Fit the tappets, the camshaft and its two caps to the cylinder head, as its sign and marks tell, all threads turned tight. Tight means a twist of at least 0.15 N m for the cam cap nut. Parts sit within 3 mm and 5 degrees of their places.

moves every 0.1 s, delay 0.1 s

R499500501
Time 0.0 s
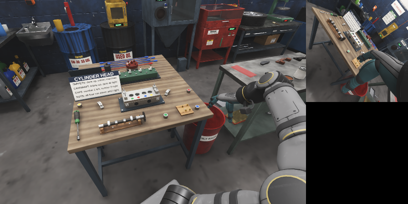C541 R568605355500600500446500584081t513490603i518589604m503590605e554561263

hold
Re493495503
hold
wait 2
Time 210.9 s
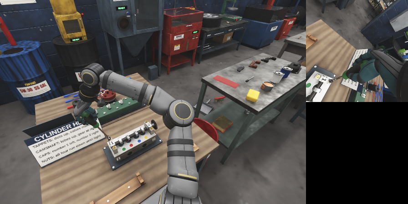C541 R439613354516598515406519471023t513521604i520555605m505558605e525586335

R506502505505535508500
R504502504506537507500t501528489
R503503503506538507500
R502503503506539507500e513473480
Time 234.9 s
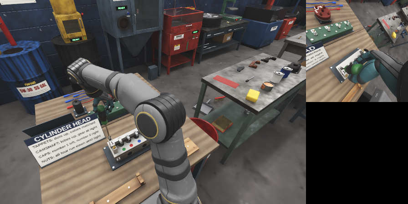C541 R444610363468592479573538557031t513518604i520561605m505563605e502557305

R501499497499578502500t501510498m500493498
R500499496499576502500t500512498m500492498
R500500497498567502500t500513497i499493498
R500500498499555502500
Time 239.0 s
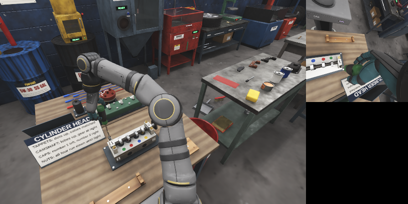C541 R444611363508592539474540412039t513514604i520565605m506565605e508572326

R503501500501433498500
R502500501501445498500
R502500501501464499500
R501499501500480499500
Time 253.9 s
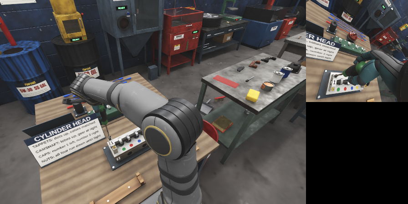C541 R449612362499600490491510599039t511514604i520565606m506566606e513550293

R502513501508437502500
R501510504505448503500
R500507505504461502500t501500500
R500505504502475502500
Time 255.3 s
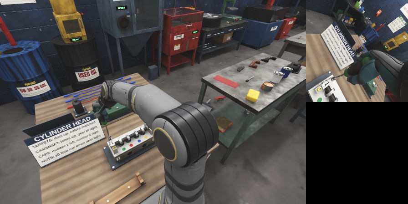C541 R449617362500600500421500562035t513515605i520563606m505563606e517548289

Rt500501500
Rt501508498i499497499m500496498
Rt502519494i498492497m500491495
Rt503529489i498489495m499488493
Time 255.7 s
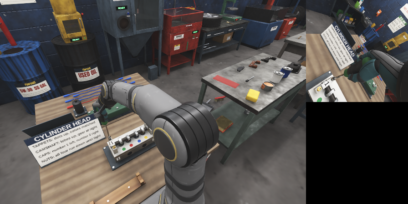C541 R449617362500600500421500562023t513519605i521554606m505555606e517548289

R501500501t502522493i499491497m499490496
Rt502520493
hold
Rt501520493
hold
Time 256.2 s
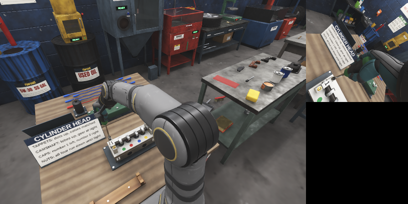C541 R449617362500600500421500562020t513521604i521554605m505555605e517548289

R501494501
R502487502
R505479505500497498500
R508474508501493496500
R512477512501488494500t501521493i498491497
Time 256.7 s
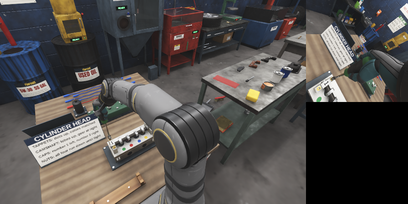C541 R444616364501600500421501562020t513522604i521554605m505555605e511550289

R516484516501483492500t501524492i498489496m500489495e508503519
R520492518501480490500t502526490i498488495m500488494e510506525
R522497519502479489500t502528489i498487495m500487494e511507528
R523500519502478488500e510509527
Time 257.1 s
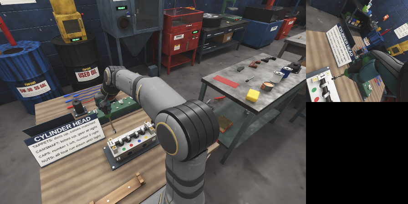C541 R454609367508600502413506549020t513522604i521553605m505555605e519549292

R524501518502478488500e508509525
R525502518502478488500i497488496
R526503517502478489500
R527504516502477489500
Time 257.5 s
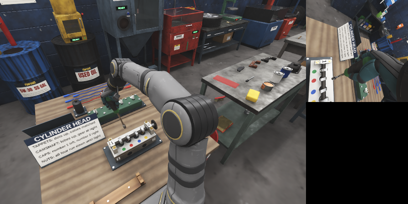C541 R456610373520598507406517528020t513522604i521553605m505555605e516553301

R527505515501477488500
R526505513501478488500
R524505510501478488500
R520505508502481490500
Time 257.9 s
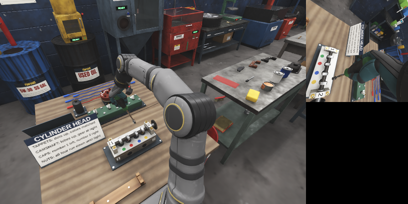C541 R464612378529595514404528505020t513522604i520554605m505555605e517556307

R517505506501484492500
R514506506501490494500
R512508506
R509507505
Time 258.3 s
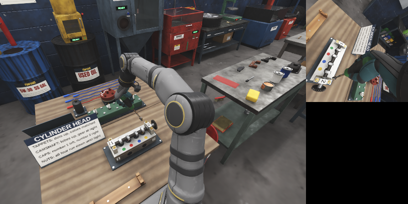C541 R470613381534591521408537488020t513522604i520554605m505555605e518558310

hold
R502502501500499500500
hold
hold
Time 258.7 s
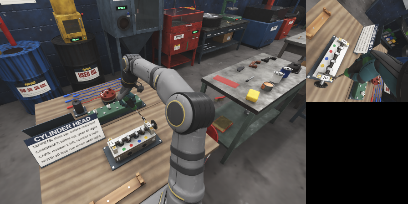C541 R473615382535591522409539487020t513522604i520554605m505555605e519558310

hold
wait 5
R501503501
R502507501
R504510502
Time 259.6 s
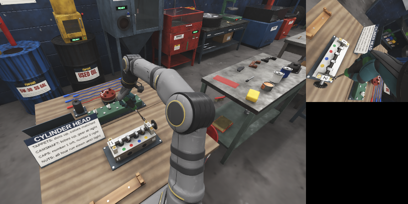C541 R473616382535591523409539486020t513522604i520554605m505555605e519558310

R504510502
R503508502
R502507501
R502505501
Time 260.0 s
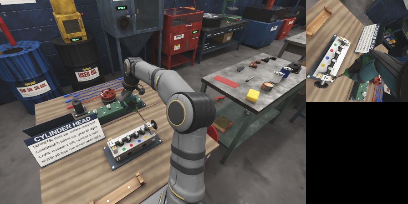C541 R474619382535591523409539486020t513522604i520554605m505555605e519559311

R504503502
R507500505499501501500
R510498507499503504500
R513497509498507507500
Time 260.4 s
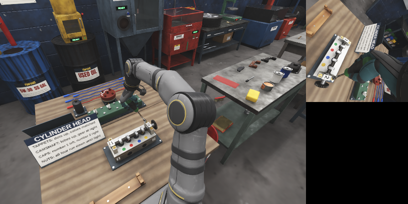C541 R475620383535591522409538486020t513522604i520554605m505555605e520559311

R515496510498510510500
R517496511498514512500
R517497512498518513500
R514498510500524512500
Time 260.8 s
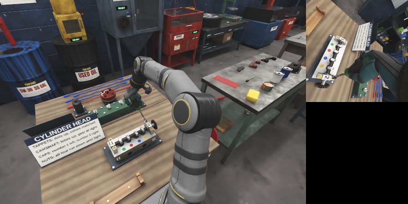C541 R484617384527595517404528495020t513522604i520554605m505555605e529558311

R510500507503530510500
R507501504505535508500
R505502503506537507500
R505502503506539506500
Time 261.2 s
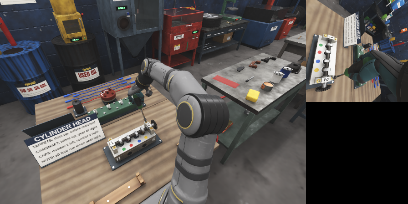C541 R486616386520597513405517525020t513522604i520554605m505555605e530555306

R504502503506539506500
R504502503506539506500t501528489
R504502503506539506500
R504502503506539506500
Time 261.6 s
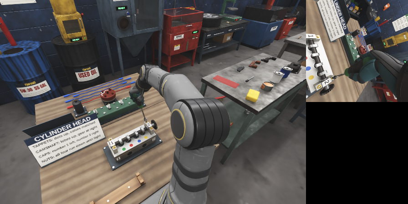C541 R487616387519598511422508562020t512522604i520554605m505555605e525551297

R504502503506539506500
R504503503505539506500
R504502503504538506500
R506502505502534507500
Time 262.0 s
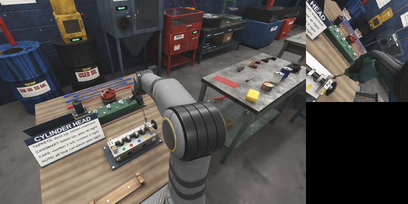C541 R488616387517598509453500588020t512522604i520554605m505555605e521549291

R509499508500528509500
R512497509498523510500
R514497510496519510500
R514498509495511509500
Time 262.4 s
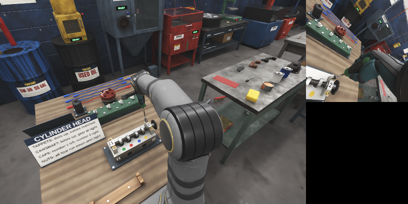C541 R491616389509599504481498598020t511522604i520554605m505555605e520549291

R512498509495500508500
R509499506496485505500
R505499504498473503500
R503499502499466501500
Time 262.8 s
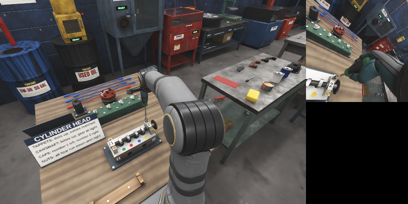C541 R488617392502600499481502598020t511522604i520554605m505555605e515551294

R501500501500464501500e521505513
R500501501501467501500
R501502500501473501500
R500502500501482500500
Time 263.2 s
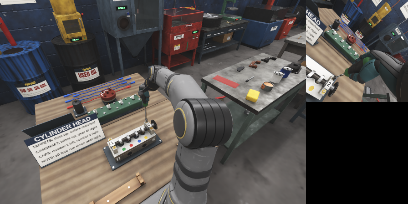C541 R494616391501600499447502585020t511522604i520554605m505555605e527551296

R500501500500490500500
R500501501
hold
hold
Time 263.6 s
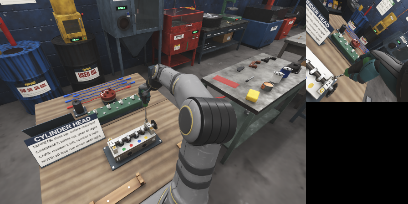C541 R494616391501600499437501578020t511522604i520554605m505555605e530552299

hold
Rt502522493i499490497m500490497
Rt501508498i500497499m500497499
R500501501t500499500i500501500m500501500
Rt500499500
R500501500t500499500i499502500m500502500
Rt500499500i500502500m500502500
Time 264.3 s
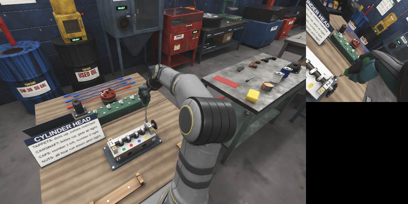C541 R494616391501600499437501578024t512519604i520556605m505557605e530552299

Rt500495500i500506500m500506500
Rt500492500i500509500m500508500
Rt501492500
Rt501494500m501504500
Rt501498500
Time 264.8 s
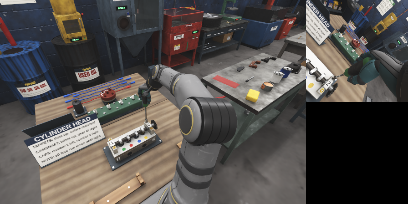C541 R494617391501600499437501578039t512513604i520564605m505564605e530552299

Rt500501500
Rt500502500
Rt500502500
R500500501500499500500
R500497501500493500500
R500494501500484500500t500501500
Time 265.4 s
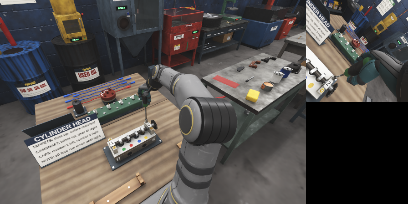C541 R494617391501600499437501577041t513512604i520565605m505566605e530552299

R500490501500467500500
R500487501500450500500
R499485502499435497500
R500485502499427494500
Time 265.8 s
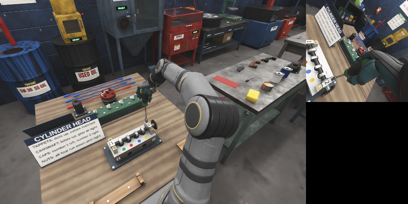C541 R494614391502600499414502550040t513513604i520565605m506566605e534555304

R500487501500424489500
R501490499503423485500
R501494498507423482500
R500496497510424482500
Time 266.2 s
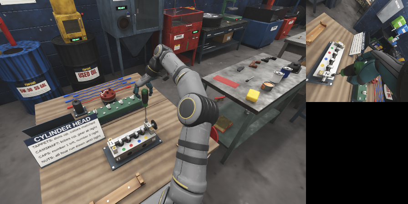C541 R489611393512599507404513474040t513513604i520565605m506566605e528570323

R500498496514428483500
R500498496515435486500
R501498496512453490500
hold
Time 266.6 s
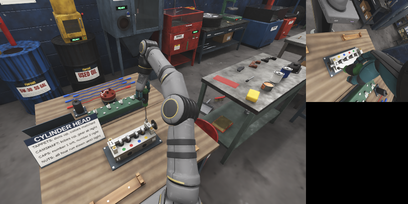C541 R489610392514594532450534420040t513513604i520565605m506566605e518576329

R500499499
hold
hold
hold
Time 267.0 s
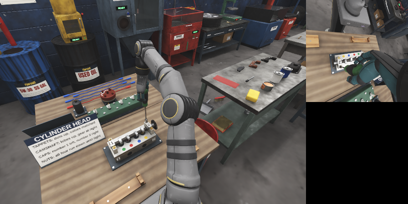C541 R489610392512592538465539415040t513513604i520565605m506566605e517573327

hold
hold
R500500500500502500500t500503500i500498500m500497500
R500500500500505500500t500505500i500495500m500495500
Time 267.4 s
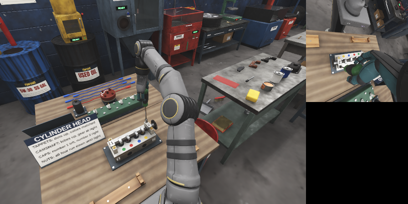C541 R489610392512592538465539415040t513513604i520565605m506566605e517573327

R499500501500516501500m500495500
R499500501500529501500t500504500i500496500m500495500
R498499502500546501500t500502500i500499500m500499500
R498499502499560502500t501508499i500498500m500497499
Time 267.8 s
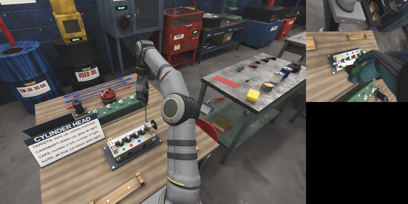C541 R489610392518592535450539423033t513516605i520561605m506561606e518573327

R498499503499569502500t501514497i500495499m500495498
R499500504499574503500t501515497i499494499m500493498
R499500504499576503500t501515496i499491498m499491497e509482481
R500500504499577503500t501514497
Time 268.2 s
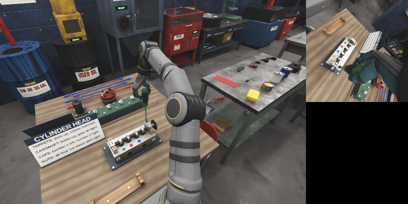C541 R489610393535593514411538474031t513519604i520561605m506562605e520569323

R501500504498577503500
R501499504498577503500
R502499503499577503500
R502499503499577503500
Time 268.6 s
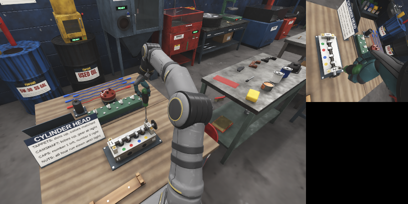C541 R489610393532593484419536547030t513519604i520561605m505561605e521563317

R503500503499577503500
R503500502499577503500
R504500502499577502500
R504500501499577502500
